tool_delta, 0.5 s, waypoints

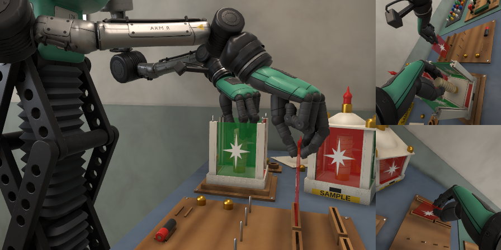R 175 97 466, 9 99 -6, 90 -10 -43, 0, tips 15 39 124, 25 51 126, 6 54 125, -10 43 56, -22 42 51. L 119 104 681, 14 99 -8, -44 13 89, 23, tips 15 -29 124, 24 -67 126, 6 -68 125, -10 -42 56, -22 -42 51. Base. Camera 1028, 0 13 99, 100 0 0

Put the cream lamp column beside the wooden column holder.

R497499512500502500500t504513496i497493497m500494497r500500500l501499501 L500500500500500500485t501486496i499507498m500505498r500500500l500500500 B500500500
